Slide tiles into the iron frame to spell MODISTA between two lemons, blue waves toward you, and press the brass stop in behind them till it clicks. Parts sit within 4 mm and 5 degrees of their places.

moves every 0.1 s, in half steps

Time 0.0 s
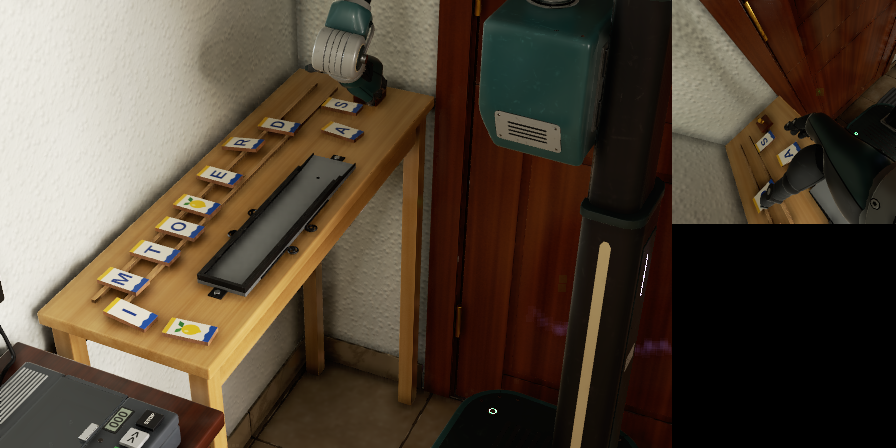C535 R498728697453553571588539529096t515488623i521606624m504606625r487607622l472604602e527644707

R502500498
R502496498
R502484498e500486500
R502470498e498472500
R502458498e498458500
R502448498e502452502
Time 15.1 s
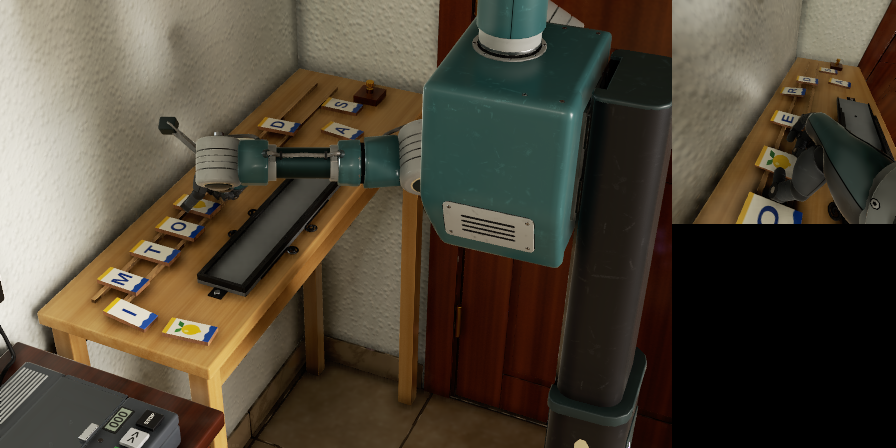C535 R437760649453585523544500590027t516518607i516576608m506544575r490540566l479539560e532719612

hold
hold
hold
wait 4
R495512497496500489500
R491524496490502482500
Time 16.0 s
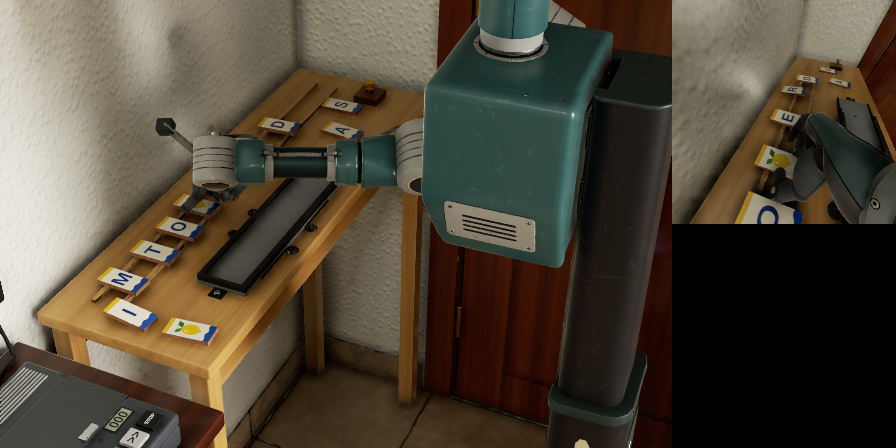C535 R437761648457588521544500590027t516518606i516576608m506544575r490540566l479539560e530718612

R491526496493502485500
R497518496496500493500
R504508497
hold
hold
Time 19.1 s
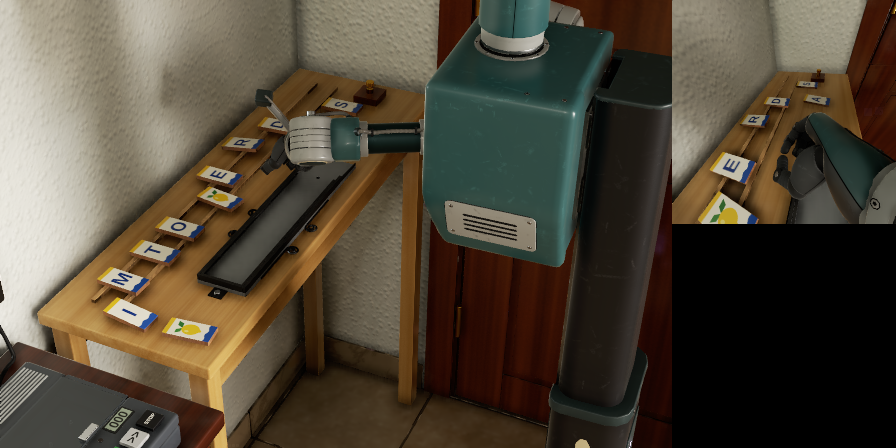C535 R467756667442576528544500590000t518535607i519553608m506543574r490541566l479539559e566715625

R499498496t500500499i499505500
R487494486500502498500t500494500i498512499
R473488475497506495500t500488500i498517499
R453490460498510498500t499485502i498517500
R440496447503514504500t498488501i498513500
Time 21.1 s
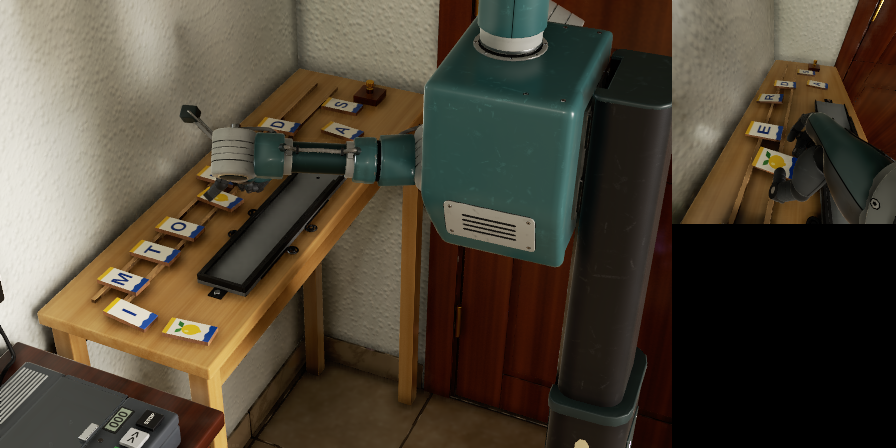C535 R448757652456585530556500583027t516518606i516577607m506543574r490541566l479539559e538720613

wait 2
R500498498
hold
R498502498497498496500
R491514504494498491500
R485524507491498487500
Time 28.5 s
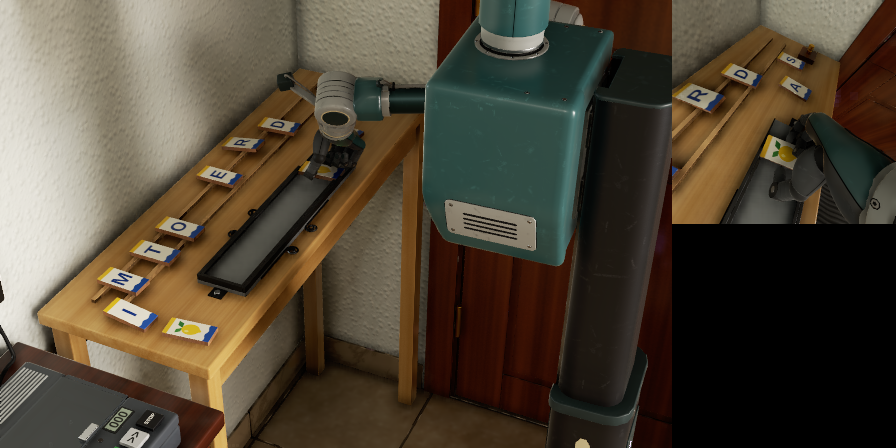C535 R487764672466594496542519589025t516519606i517574608m506543574r490539565l479539558e574705633

R480498453r500501501l500500501
R485498466
hold
hold
hold
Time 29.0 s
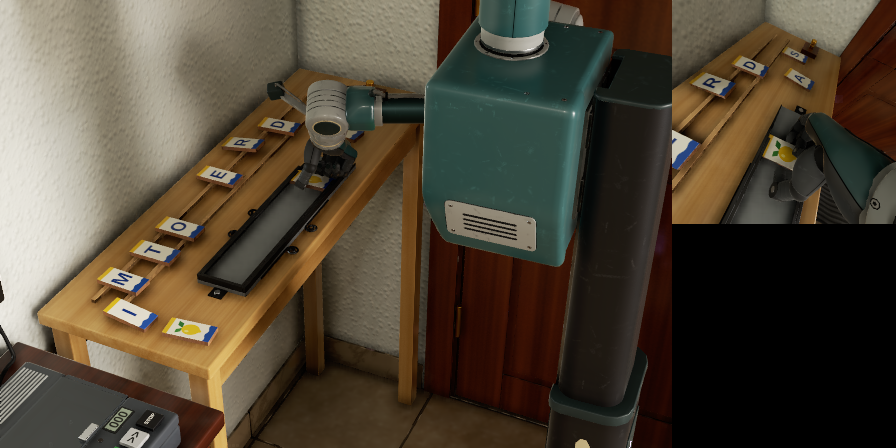C535 R484764665466594496542519589025t516519606i517574608m506543574r490540566l479539559e572707631

hold
R499484494t500499500i499502500e500492508
R494468489502500502500m500500501e500490510
R483450477508502511500t500499500i500502500e503496504
R472444461514506522500e502508491
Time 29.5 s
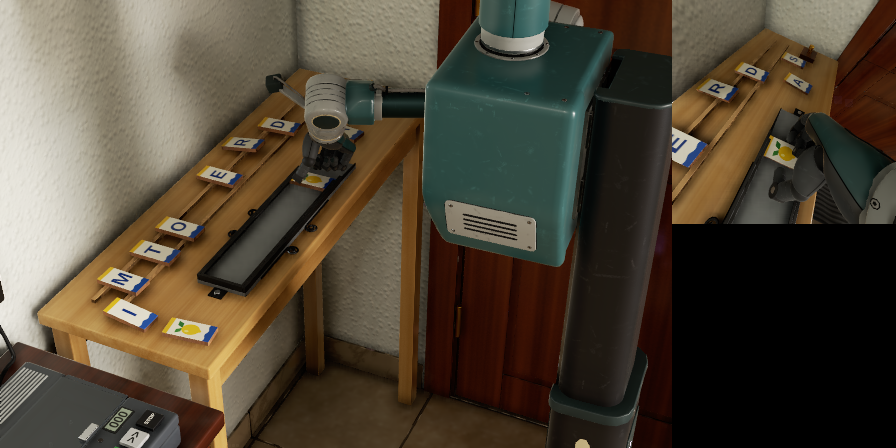C535 R483760664465594497542518589027t516518606i516576608m506543574r490540566l479539559e572706632

R453452440518506527500e489524478
R438468425520506529500e473540467
R428484416520506529500e458548455
R426496415520506529500e451550449
R424500415516504521500e440546447
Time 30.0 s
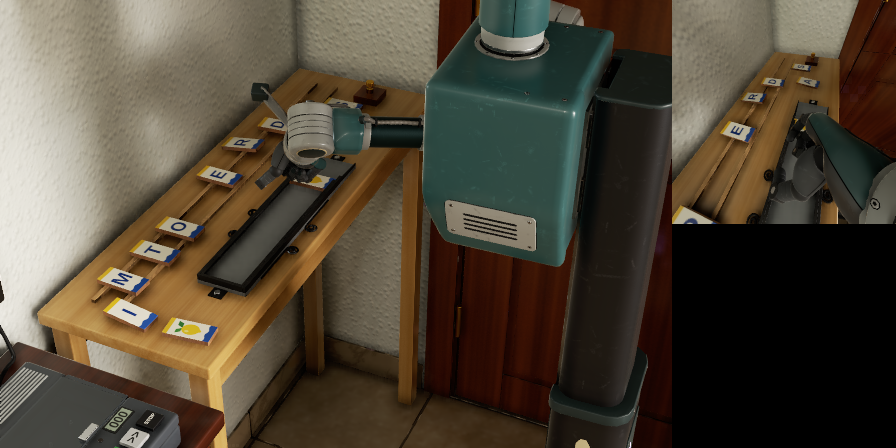C535 R466750646442580516543513589028t516518606i516577608m506543574r490540566l479539559e564716623

R424502415513502514500e430540447
R422498416511502506500e420532447
R424500415509502502500e414524448
R424498415506502499500e412516446
R424498417506500499500e411510444
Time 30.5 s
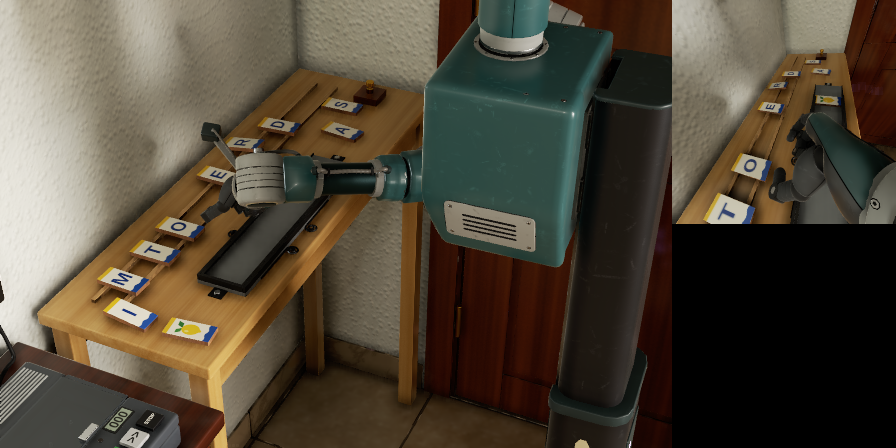C535 R446751626439575524544508589028t516518606i516577608m506543574r490540566l479539559e543724609

R422498418506500499500e411504440
R424500417506500499500e412496438
R424500415505502497500e412488436
R424502417505502495500
R428510425500500490500
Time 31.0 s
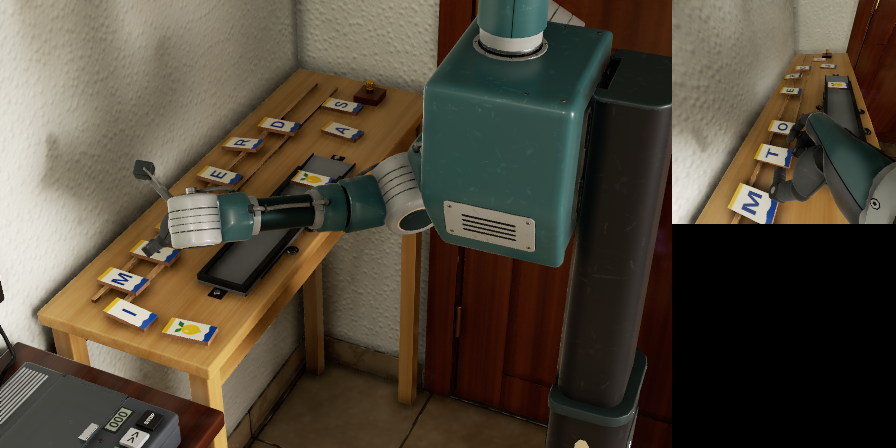C535 R428751607440575528545502589028t516518606i516577608m506543574r490540566l479539559e520722592

R436518435497500484500
R454522452492500479500e429462459
R471520469490500480500e442460483
R487512486493500487500e465472501
R497504495497500495500e483484505
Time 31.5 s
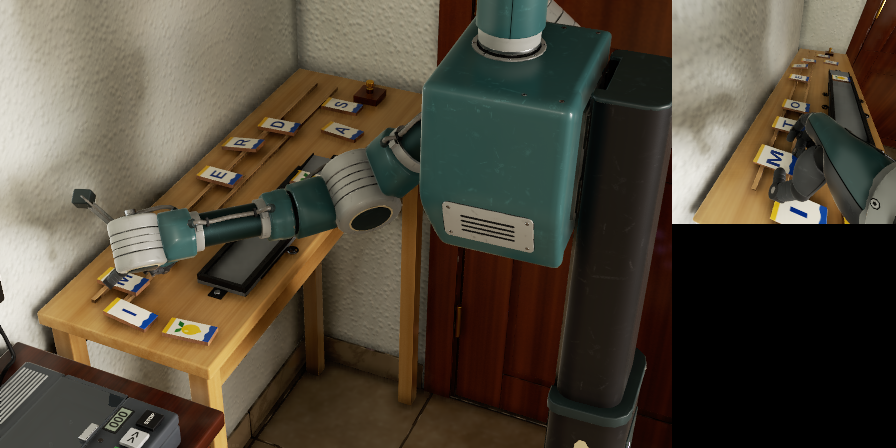C535 R415756594453585525546499589028t516518606i516577608m506543574r490540566l479539559e505714583

hold
R502498500
hold
hold
hold
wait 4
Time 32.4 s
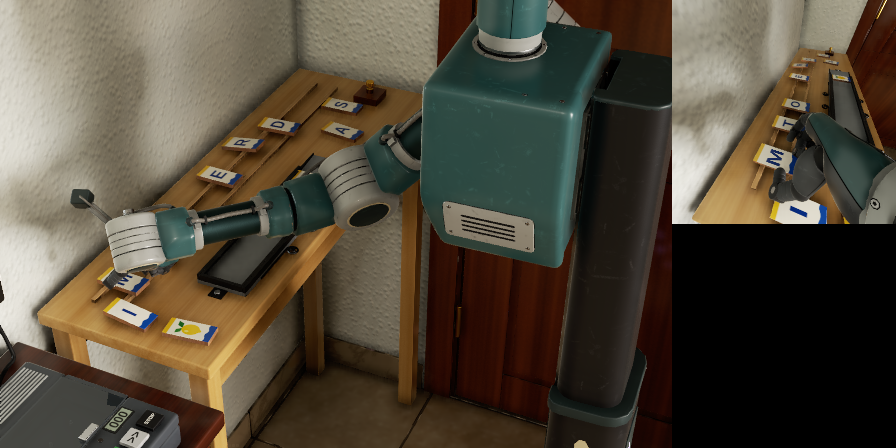C535 R415756594453585524546500589028t516518606i516577608m506543574r490540566l479539559e504714584

R495514507496500493500e484484503
R489526514493500487500e471470506
R487530515493502487500e466468505
R493528507494502491500e474474503
R498522502497500495500e484484501
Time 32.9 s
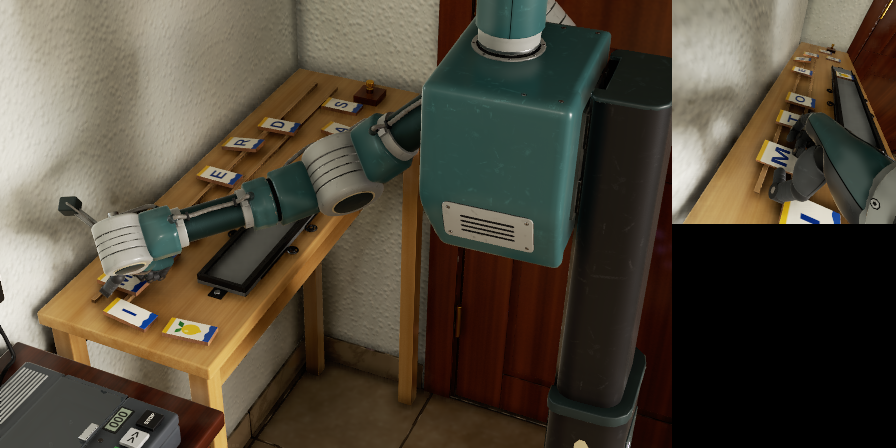C535 R413763597461590521547500588028t516518606i516577608m506543574r490540566l479539559e499708585

R500514500e490490500
R502508498e494494499
hold
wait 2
Rt500505500i500495500
hold
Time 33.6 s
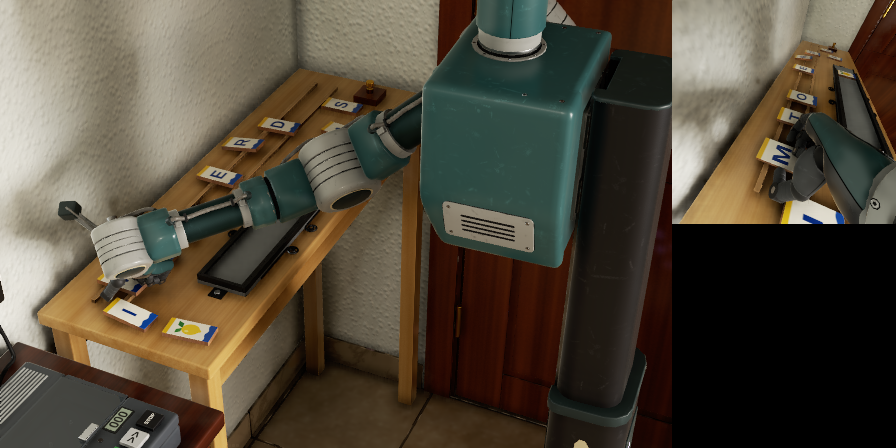C535 R413765597461590520546500589026t516519606i516575608m506543574r490540566l479539559e498707585

Rt501504500i501495500
Ri501495500
Ri501495500
Ri500499500
Rt500499500i500499499m500500499
Rt499501499i500497498m500500497r500500498l500500498
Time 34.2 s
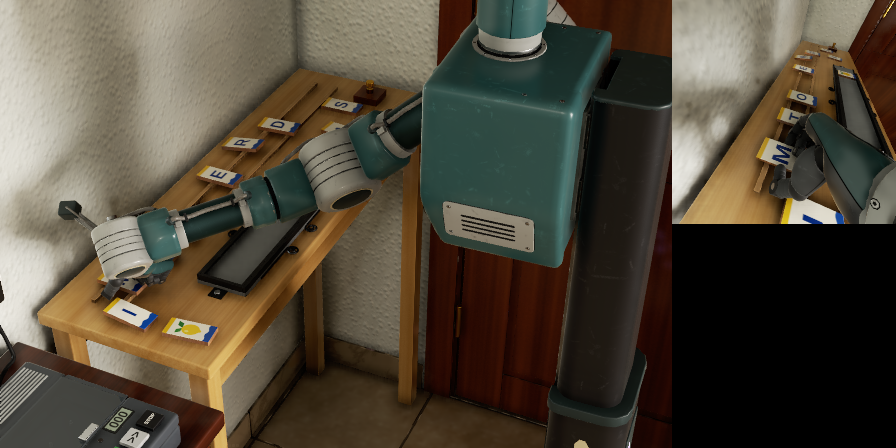C535 R413765597461590520546500589020t517522607i517569608m506543574r490540566l479539559e498707585

R504492501r500500497
R509482504t500504499i501496499m500500497r500500497l501500497
R520470517503500505500i501495499m500500497r500500497e518506539
R535464534507500513500m500500497r500500497l501501498
R555464550510500520500t500502499i500496499m500500497r500500497l500500498
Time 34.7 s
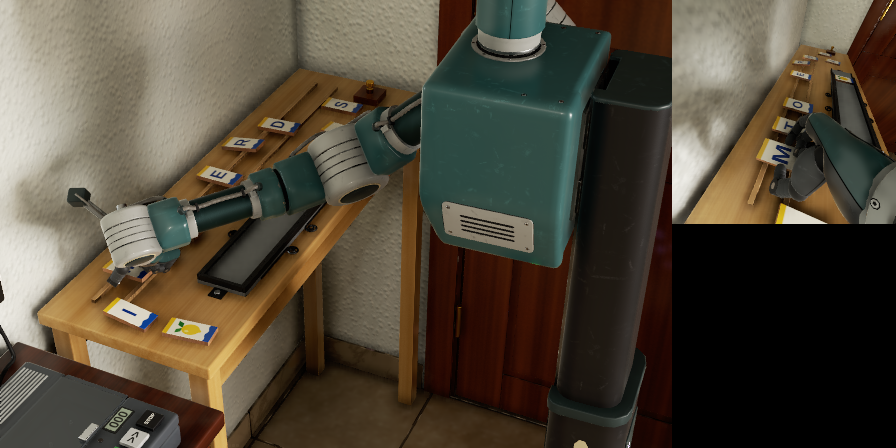C535 R416760600458588522546500589019t517523607i517569608m506544569r490540561l479540556e502709593

R567466562511500524500t500503499i501495499m500500497r500501498l500501498
R573472569513498522500i501494498m500500497r500501498l500501498
R574482575512498518500t500504498m500500497r500501498l500501498
R574492575507500515500t500505498i501493497m500501498r500501498l500501498
R574498575504500507500t500504498i501494498m500501498
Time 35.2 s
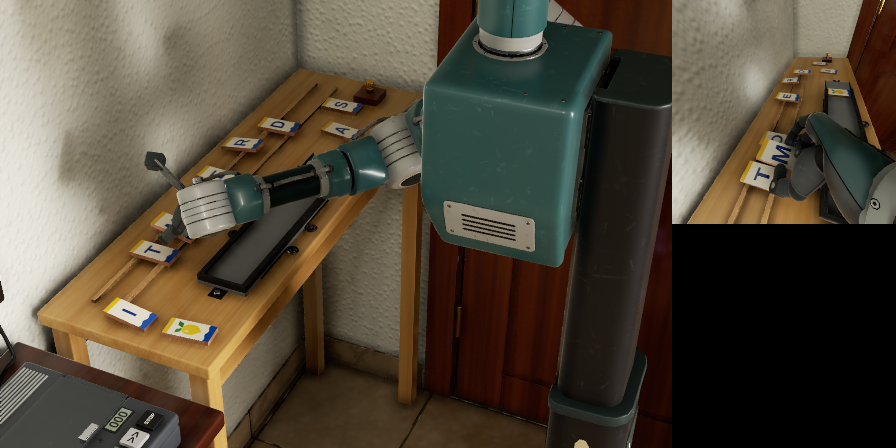C535 R434753619443577529545500589019t517523607i517569608m506544564r490541558l478541552e525715613

R574500577t499502498i500496498r499501499
R572500577m500500501r499501500l500500501e580482562
R572498577m500500502r500500501e579474560
R574498577t500501499m500500502l501499502e580470555
R574500577500498500500m500500502r500500501e582466551
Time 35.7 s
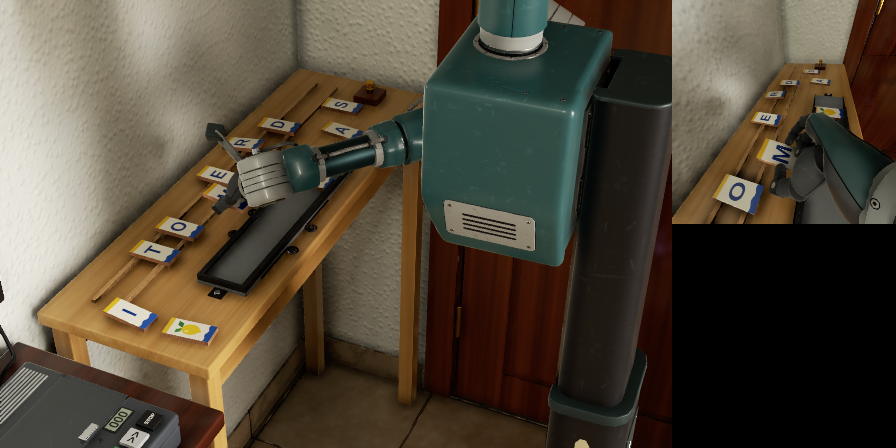C535 R453753640442576529545500589019t517523606i517569608m506544565r490542558l478541553e546711628

R574500577e581460549
R574498577e578454544
R574498577e575450540
R574498575e573446537
R574500577e568440533
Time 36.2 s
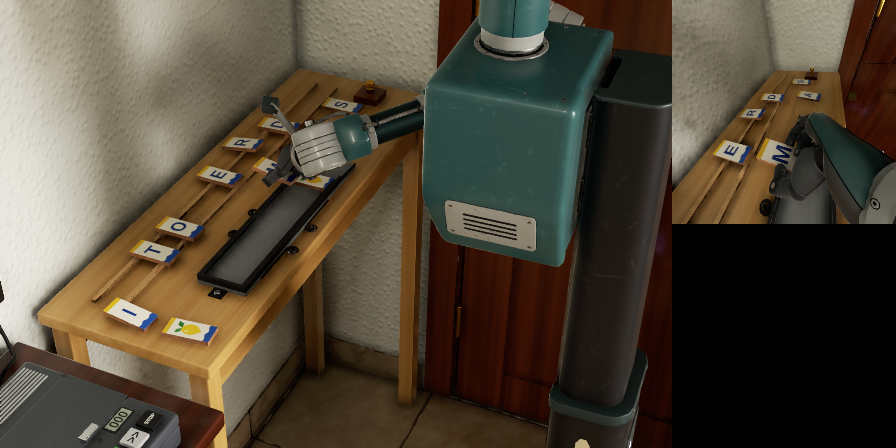C535 R470753658441576529544500590019t517523607i517569608m506544567r490542559l479541554e567699639

R572504577499498496500
R570510576496498489500
R567516572493500483500
R560518568490500480500r500500501
R550518555489500476500
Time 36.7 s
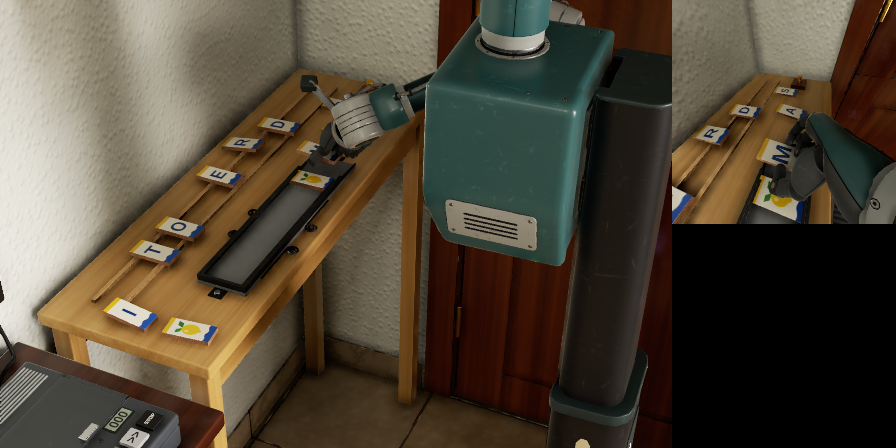C535 R489757680449583524543500590019t517523607i517569608m506544567r490542559l479541554e578685645

R534512540489500476500t500502499r500500499
R521506522492500481500t500503499i501495499m500500499l500500499
R510502508496500489500t499502499i500496499
Ri501496499
Rm500500501r500500501l500500501
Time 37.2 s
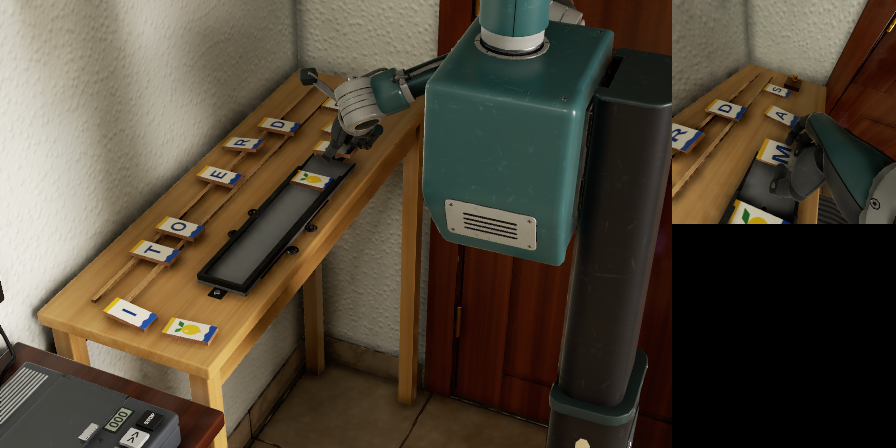C535 R495760686461590519543500590019t517523607i517569608m506544566r490542558l479541553e578683646

hold
hold
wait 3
R499496496
hold
hold
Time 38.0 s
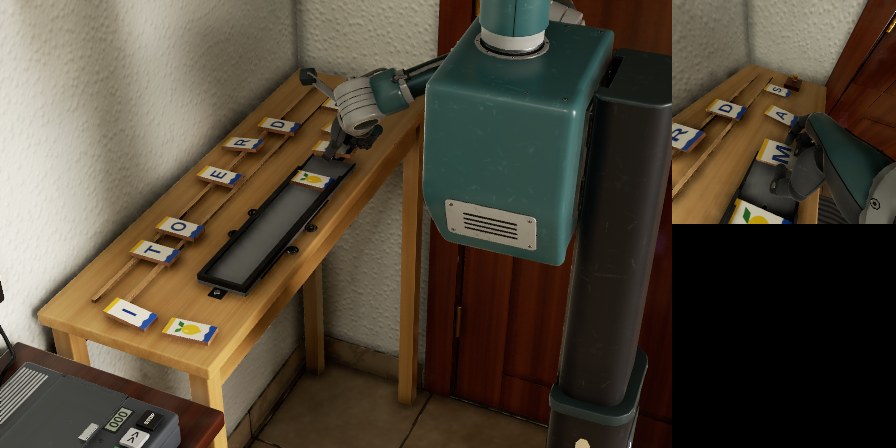C535 R495759685461590519543500590019t517523607i517569608m506544567r490542559l478541554e578683646

hold
R499512494503502504500
R496524491504504507500e493516495
R495524487
R493512485
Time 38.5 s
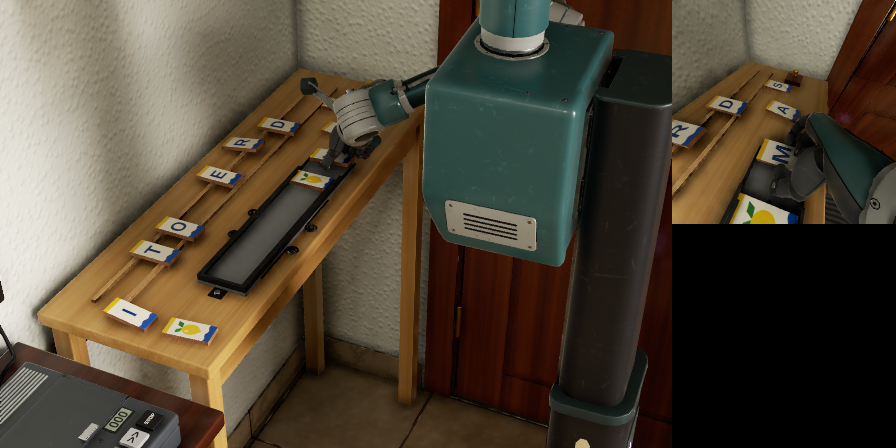C535 R494763684459589521545500590019t517523607i517569608m506544567r490542559l478541554e576685645

R491506475
R487502468
R491500475
hold
hold
hold
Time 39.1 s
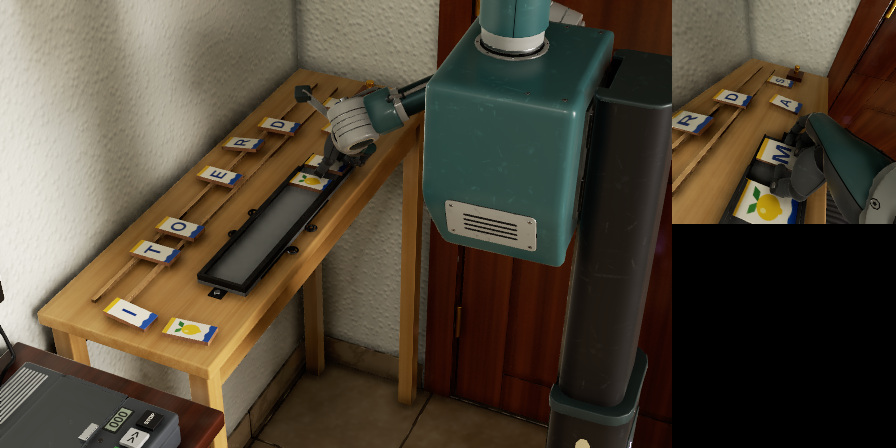C535 R491764679459589521545500589019t517523607i517569608m506544567r490542559l478541554e575688644

Rt500501499i500498499
Rt500500499i500500501
Rt500499500i500501500
Rt500498500i500502500
Rt500497501i500503500
Rt499496500i499503500
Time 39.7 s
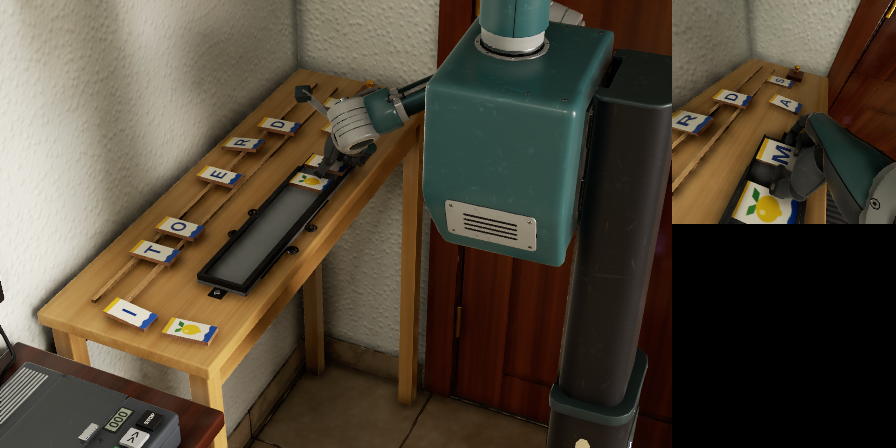C535 R491764680459589521545500589022t517521607i517571608m506544567r490542559l478541554e575688644

Rt499496500i500503500
Rt499497500i500502500
hold
hold
R499498496493500497500
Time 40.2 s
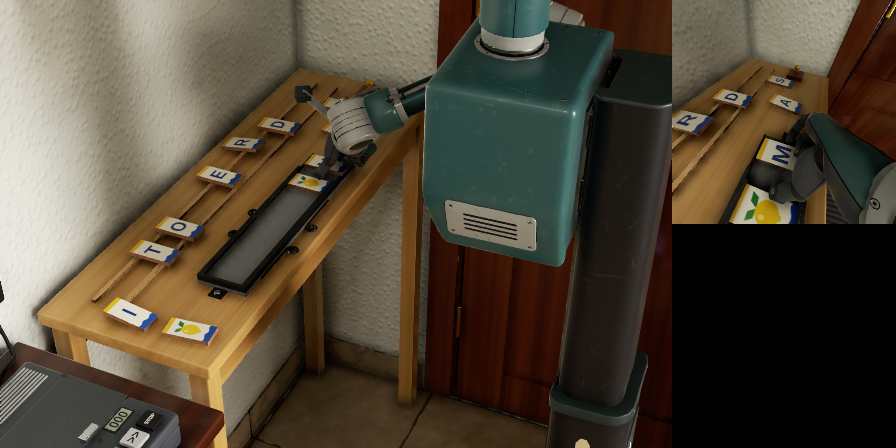C535 R491764679459589520545500590028t516517607i517574609m506544567r490542559l478541554e575688644

R495500495480498494500t500501500
R489498488469496490500
R485494476465494489500t500502500m500499503r500500502l500499502
R481494465472494491500i499501500
R479496457485498497500r500500502
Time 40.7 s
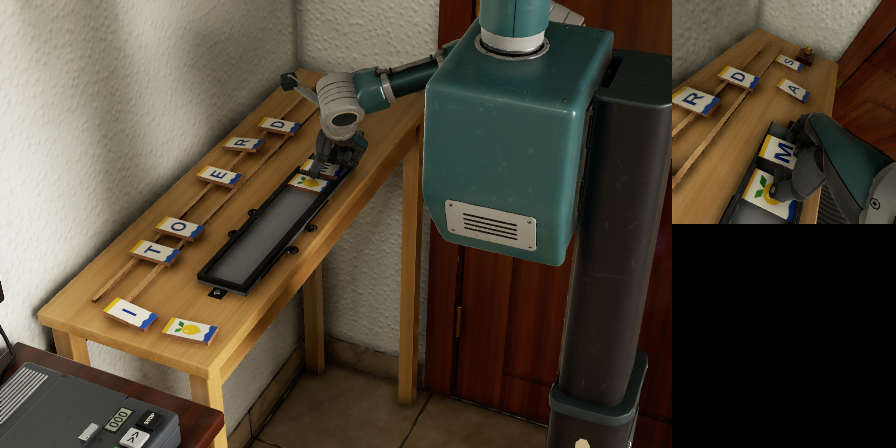C535 R489764675465594498542517589026t516519607i517575608m506544569r490541561l478540556e572687645

R480498451r500499501
R480498451
R482498461
hold
hold
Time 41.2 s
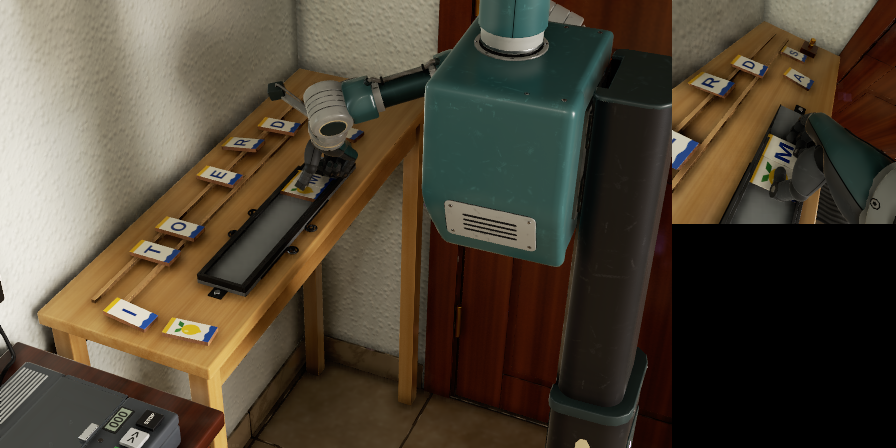C535 R484764665466594496543519588025t516519607i516575608m506543570r490541562l478540556e569690644

hold
Rm500500501r500500501l501500501
hold
R501492496t500498499i500501499m500500503r500500502l500500502
R501478496m500500503r500500502l500500502
R494462491505500507500t500499500r500500502e506480509
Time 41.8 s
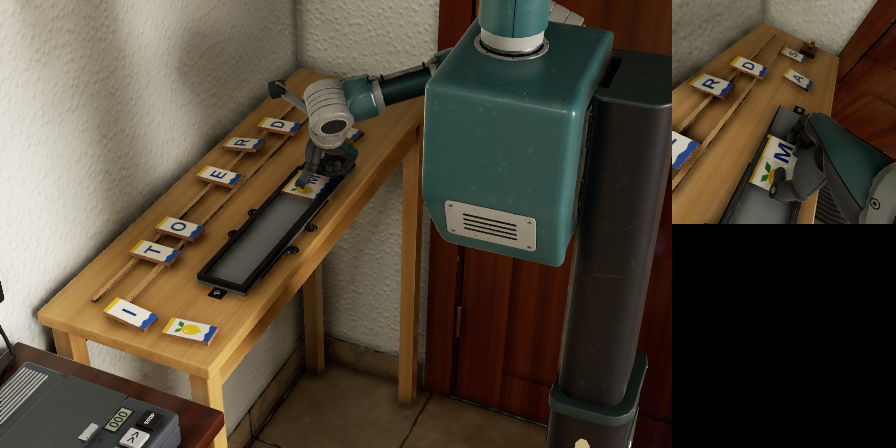C535 R484762665466594496543519588027t516518606i516576608m506543573r490541564l478539558e570690644

R482448483514502518500m500500501r500500502
R462454465520504527500m500500501l500500501
R438474447522506530500
R420492434524506530500
R411500432525506532500
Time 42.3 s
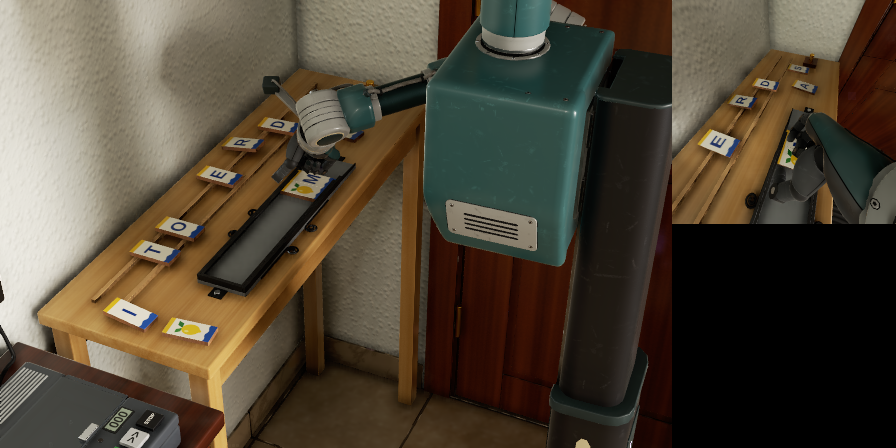C535 R472753656447584513542513590027t516518607i516576607m506543574r490541566l478539559e566695641

R413502432521504524500e432564456
R413500434517502513500e420552457
R410496436513500502500e407542455
R409498434509500496500e402536450
R414500438506500491500e402524448
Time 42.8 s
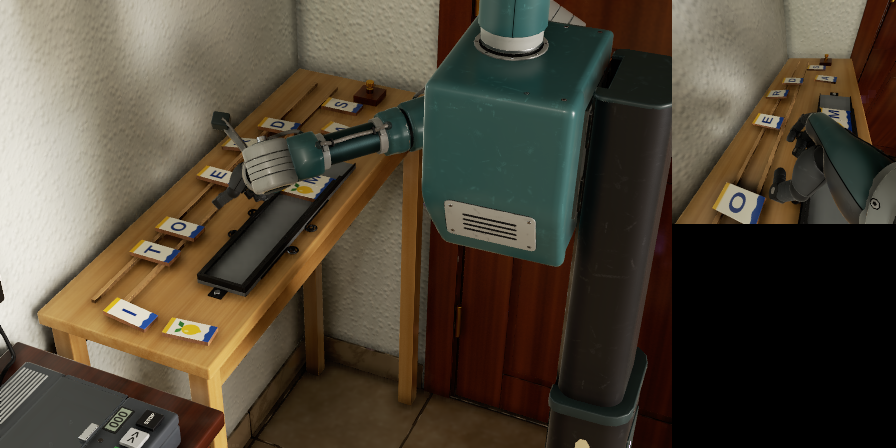C535 R448753640439576525543505590027t516518607i516576607m506543574r490541566l478539559e544709629

R421502442504500487500e404514450
R436506456498500482500
R460514471494500479500
R481516485493500483500
R493510493494500491500
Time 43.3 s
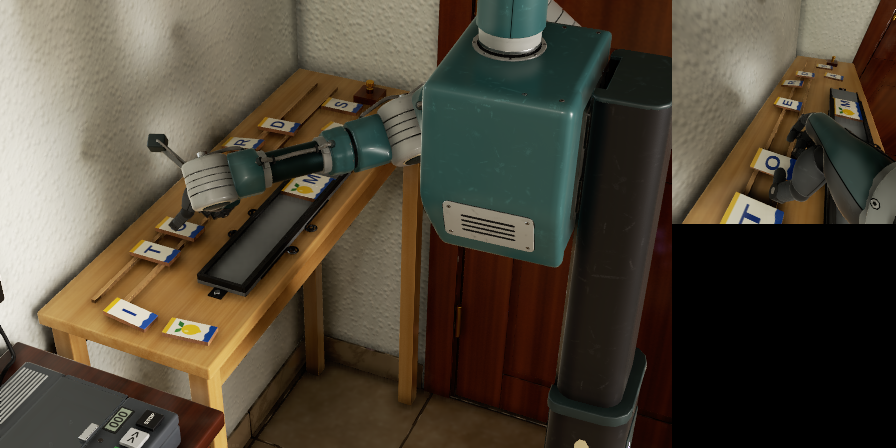C535 R434757631452584523543500590027t516518607i516576607m506543574r490541566l478539559e525711619

hold
R502498498500500500500
hold
hold
hold
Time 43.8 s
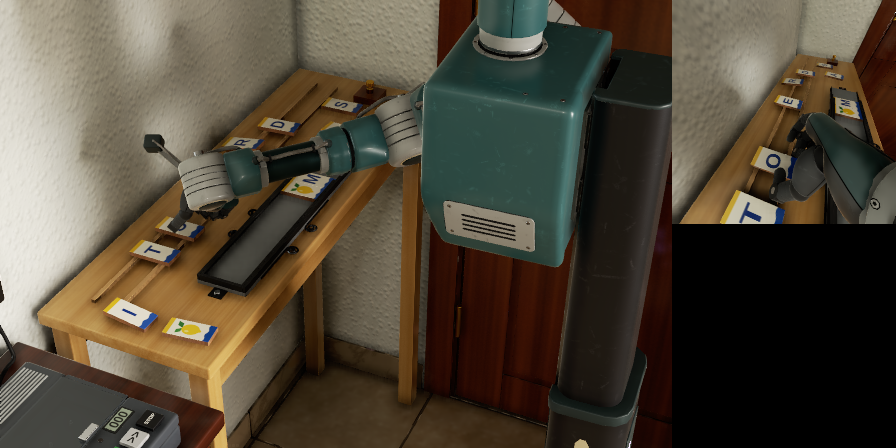C535 R434757631452585522543501590027t516518607i516576607m506543574r490541566l478539559e525711619

R490512502496500493500
R480524504495500485500
R480528502495500485500
R489524498496500491500
R500520498
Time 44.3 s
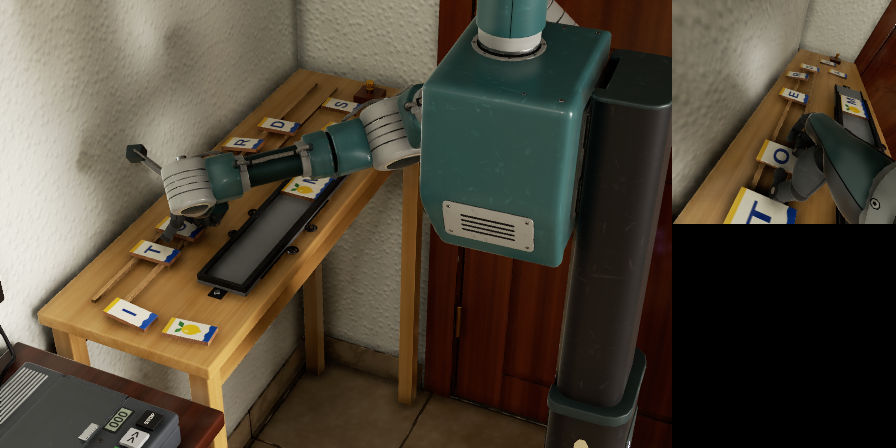C535 R431763631461590519543500590027t516518607i516576607m506543574r490541566l478539559e519710615

R502514500
hold
R500502498
hold
hold
Rt501503500i500497500
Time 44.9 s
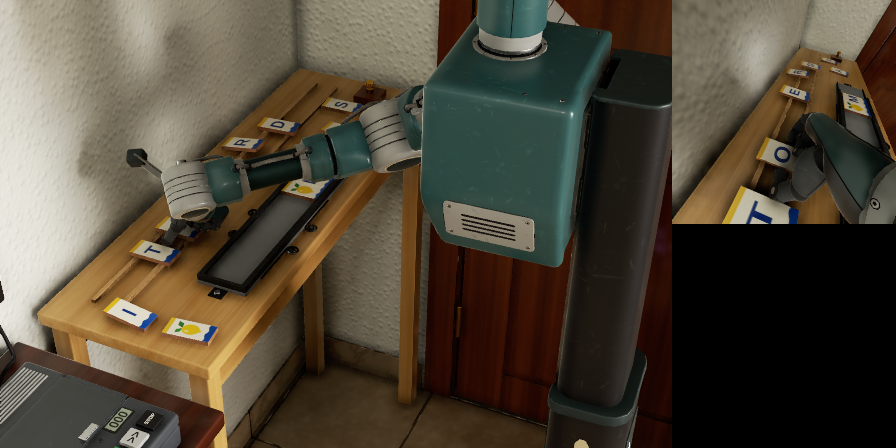C535 R431765631461590519543500590027t516518607i516576607m506543574r490541566l478539559e519710614

Rt501505500i500495500
hold
Ri501495500
Ri500495500
Rt500501500i500495500
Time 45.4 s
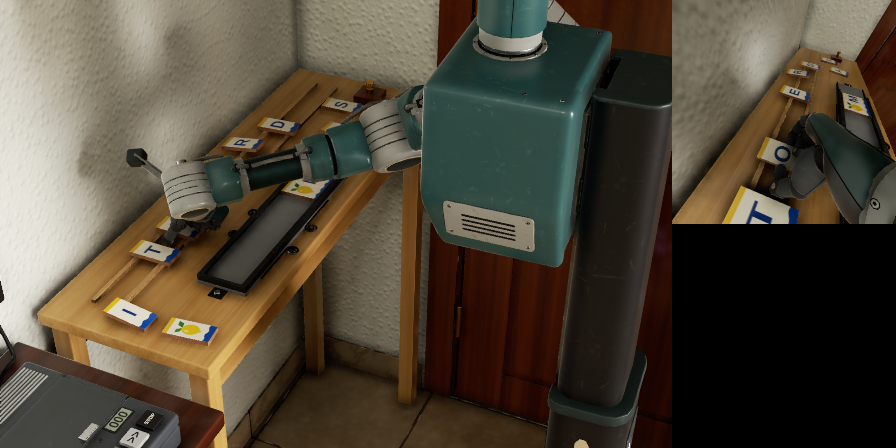C535 R431765631461590519543500590019t517522607i517569608m506543574r490541566l478539559e519710614

Rt500498499i500499499
Rt500501499i501498499m500500498r500500498l501500498
R502498498t500502499i500498499m500500497r500500497
R506488501t500504499i500497499m500500497l501500497
R511476506t500505499i500495499m500500497r500500497
